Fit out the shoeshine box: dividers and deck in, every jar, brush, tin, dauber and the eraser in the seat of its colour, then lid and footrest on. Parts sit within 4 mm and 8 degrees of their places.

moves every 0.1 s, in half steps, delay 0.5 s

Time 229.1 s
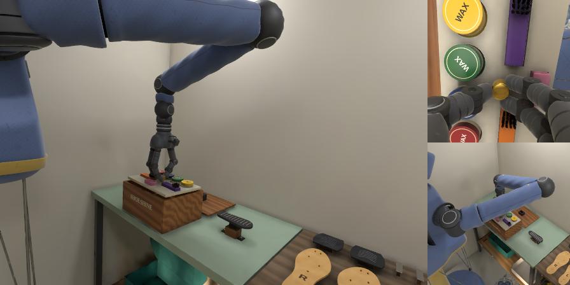C507 R454561480502600500434501425011t500481676i515517678m485513677e529432417

R494502502
R497504499
R497506499e500504500
R497506499
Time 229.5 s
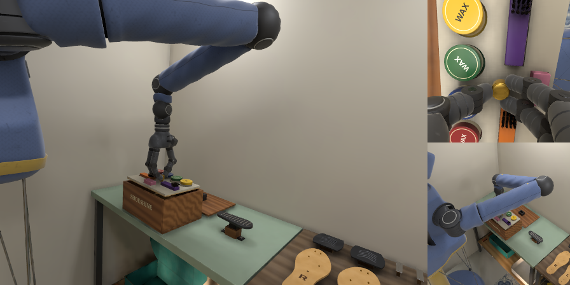C507 R453561482503600501434503425011t500481676i515518678m485513677e527432421

R497506499
R497504499
R497500499
hold
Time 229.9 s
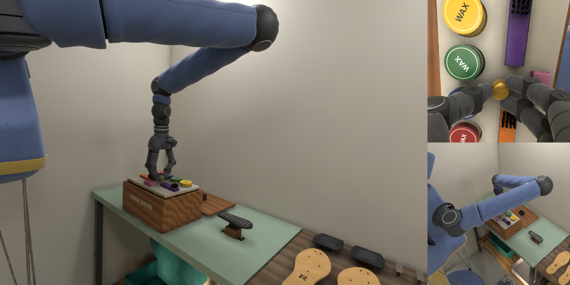C507 R452563482504600502434504425011t500481676i515517678m485513677e527433422

hold
hold
R496496500499500498500
hold
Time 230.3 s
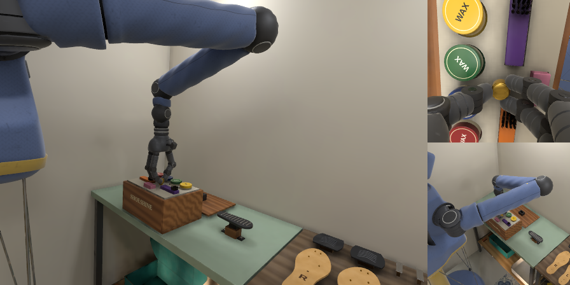C507 R452565482504600501434504425011t500481676i515517678m485513677e527434422

R498498501
R498498501t500522490i500477489m500488495
R497502499
R497506499
R497506499
R496506500
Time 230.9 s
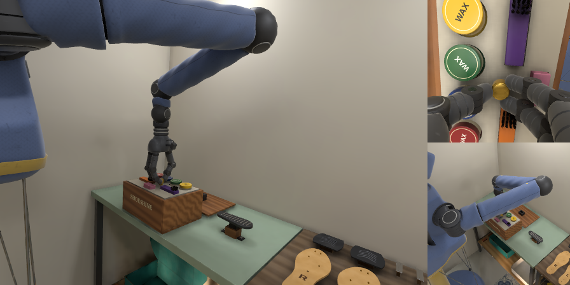C507 R452566482504600501434504425011t500481676i515518678m485513677e526434423

R496506500
R497506499
R497506499
R497506499
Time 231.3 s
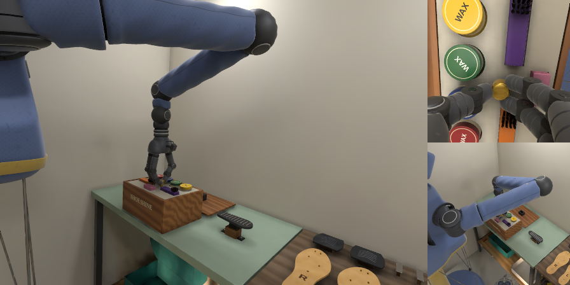C507 R452567482504600501434504425011t500481676i515517678m485513677e526436423

R497506499
R498506501
R496506502
R496506500
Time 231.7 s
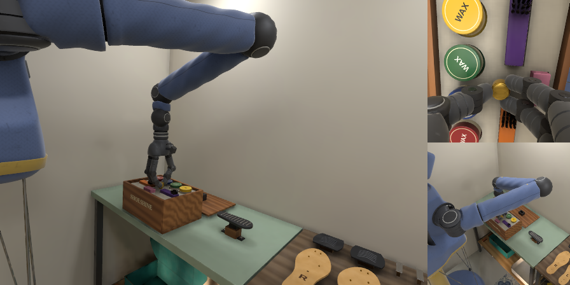C507 R452569482504600501434504425011t500481676i515517678m485513677e526437424

R497506499
R497506499
R497506499
R497508499
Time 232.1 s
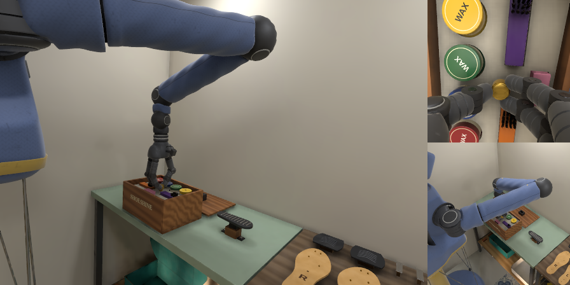C507 R453572482504600501434504425011t500481676i515517678m485513677e526439424

R497508499
R496504500e500504500
R497494499e502504495
Re502504495
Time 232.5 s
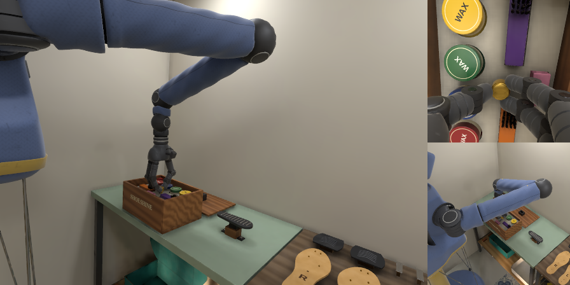C507 R453574482504600501434504425011t500481676i515517678m485513677e526441425

hold
hold
hold
hold
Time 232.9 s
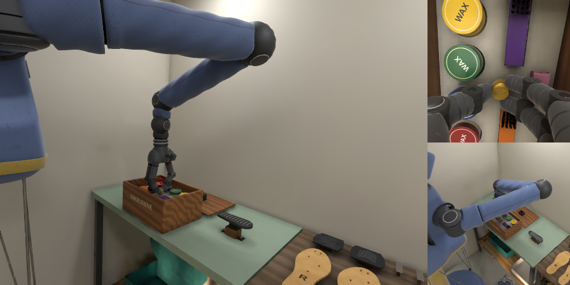C507 R452576482504600501434504425011t500481676i515517678m485512677e526443425

R496498500t500519492i500480491m500490497
Rt500508497i500491497m500496499
Rt500499500i500501500m500501500
Rt500498500i500502500m500502500
Rt500497500i500503500m500503500
Rm500503500
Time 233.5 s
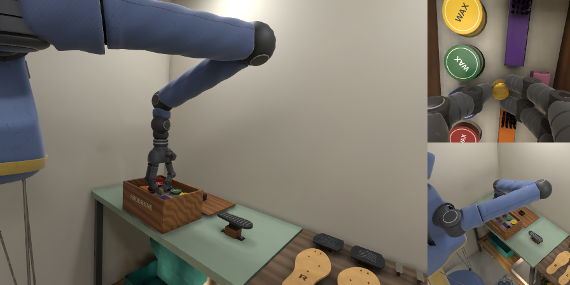C507 R453576482504600501434504425011t500481676i515517678m485512677e526443425

hold
Rt500501500
Rt500499500i500502500m500502500
R497488499t500491500i500510500m500514501
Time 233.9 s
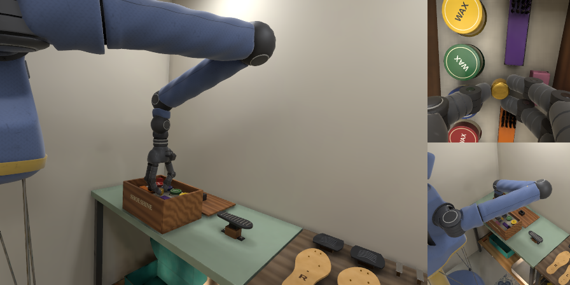C507 R452576482504600501434504425017t500478677i515520678m485515677e526443425

R498476501t500487500i500513500m500517501
R502460506
R511450511
R532452530499500503500m500503500
R555462551e509476475
R576476570e508486482
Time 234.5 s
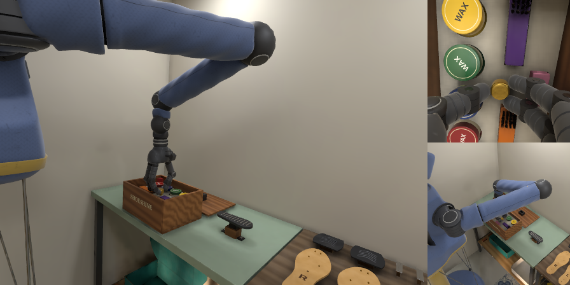C507 R453575482505600501434504425030t500473677i515526678m485523678e526442425

R585486582500500500500e503494492
R588500583499500503500e499504503
R588510583
R585526580501500502500
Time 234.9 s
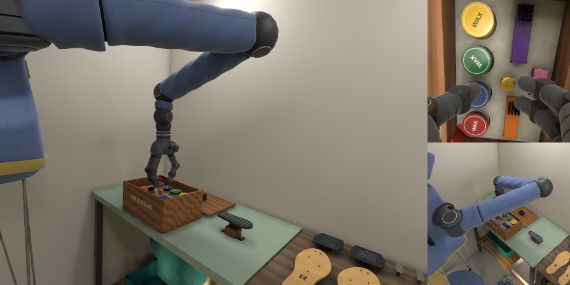C507 R456567485504600501434503425046t500465677i515534678m485533678e527437422

R578542574
R563554558502502499500
R542564539502502499500e489542531
R522554521
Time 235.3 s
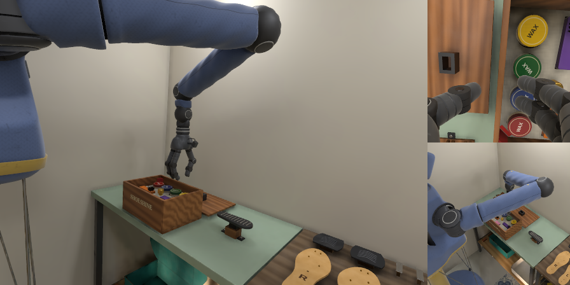C507 R476565504501600500434500425047t500465677i515534678m485534678e527435421

R506538508
R498518501
hold
hold
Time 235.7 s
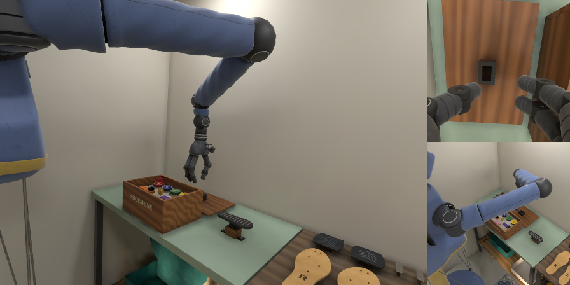C507 R492574518500600499434499425047t500465677i515534678m485534678e525443427

R496498500500500500500
hold
R497500499
R497508499
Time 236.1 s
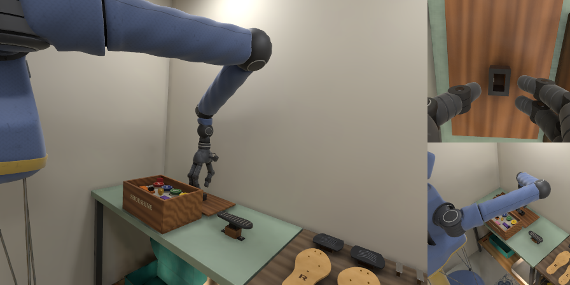C507 R494582520500600500434500425047t500465677i515534678m485534678e525446428

R497518499
R496532500
R496538500
R496534500
R497524499
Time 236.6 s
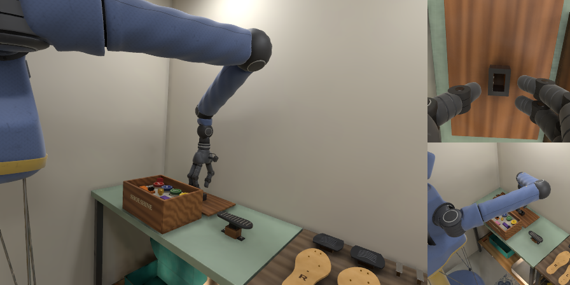C507 R494582520500600500434500425047t500465677i515534678m485534678e525446429

R497516499
R497510499
hold
hold
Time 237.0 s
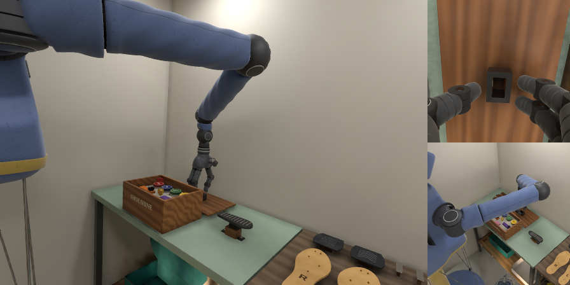C507 R493589520500600500434500425047t500465677i515534678m485534678e525451430

Rt500503500i500497500m500497500
Rt500511500i500489500m500488500
Rt500512500i500488500m500488500
Rt500505499i500496499m500496499
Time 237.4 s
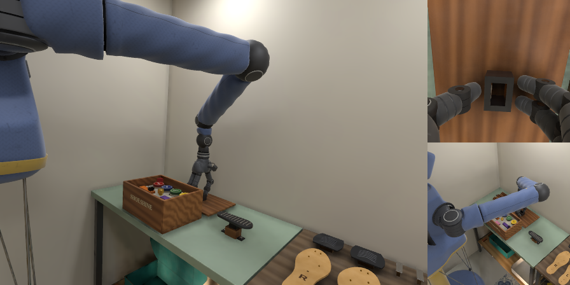C507 R493593520500600500434500425047t500465677i515534678m485534678e524454430

R497498499t500511496i500492497m500492497
Rt500519492i500486495m500485494
Rt500522491i500484494m500483494
Rt500522491i500483494m500483494
Rt500523491i500482494m500481494
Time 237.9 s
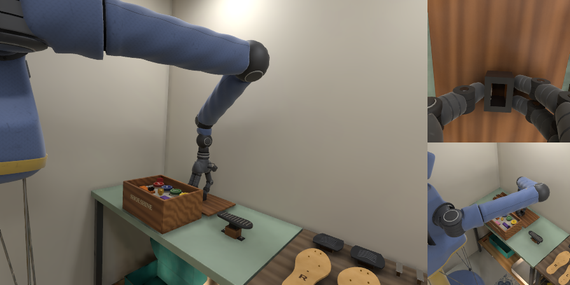C507 R493593520500600500434500425032t500472677i515527679m485527679e524454430

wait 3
R497484499
R497470499
R498444501
R496422502e501458493
R496406502e501446491
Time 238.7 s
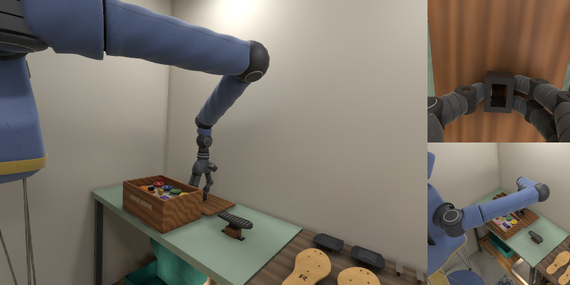C507 R493594520500600500434500425030t500473676i515526677m485526678e524454430

R496404500e499448492
R496406500e501452487
R497406499e499452487
R497406499e497450488
